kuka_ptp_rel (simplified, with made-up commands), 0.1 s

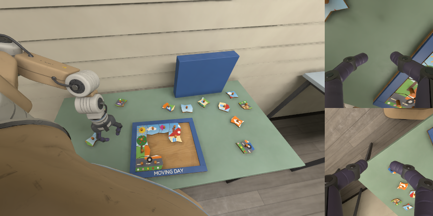R joints 144 41 -125 124 -71 34 77, 320 -289 327, 0 0 -100, 0 100 0, 33, tips 0 -25 146, 0 25 146. L joints 90 75 -123 137 -65 -24 -55, 190 385 72, -1 0 -100, 93 -36 -1, 34, tips 0 26 146, 0 -25 147. Torso joints 506. Base. Head 31 52. Camera 84 41 629, 53 32 -78, 52 -85 0

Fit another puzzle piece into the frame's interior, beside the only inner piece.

R: GRIP(34.1)
L: PTP_REL {A1 0.30, A2 7.33, A3 0.98, A4 -2.15, A5 0.19, A6 2.08, A7 -2.46}
L: GRIP(33.9)
